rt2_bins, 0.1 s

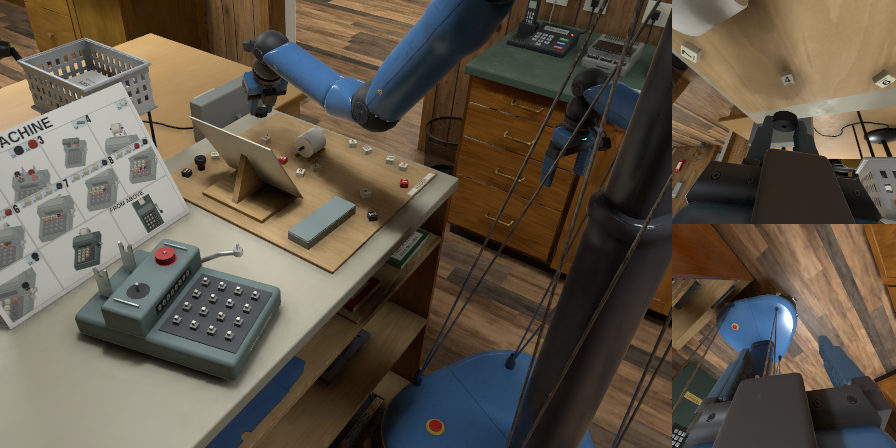R 210 -215 875, 0 0 -100, 0 -100 0, 94. L 701 343 941, 50 -3 -86, 8 100 1, 32. Base. Camera -570 818 1636, 69 -38 -62, -46 -89 3

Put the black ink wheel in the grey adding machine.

0 128 128 128 128 128 128 0 114 138 142 128 128 128 196 128 128 128
